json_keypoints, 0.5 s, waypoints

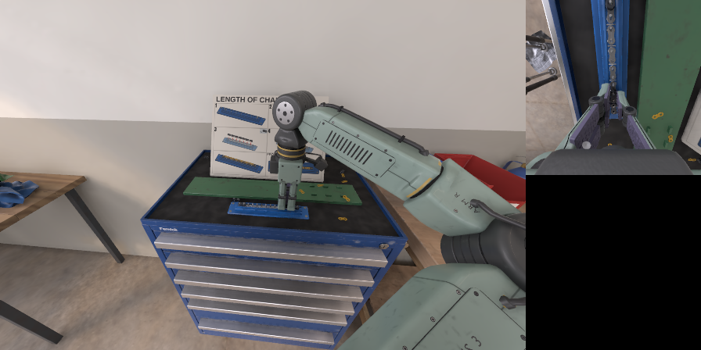R 617 -57 38, 1 -1 -100, 99 -11 1, 9. Base. Head 1 32. Camera 245 2 362, 84 2 -54, 2 -100 0
{"arm": {"points": [616.2, -56.0, 157.6, 602.7, -55.3, 37.5, 632.0, -58.4, 37.8]}, "base": [0.0, 0.0, 0.000], "head": [0.019, 0.565]}

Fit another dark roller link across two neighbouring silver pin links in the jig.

{"arm": {"points": [616.0, -56.0, 153.8, 607.1, -55.8, 33.7, 627.4, -58.0, 33.9]}}
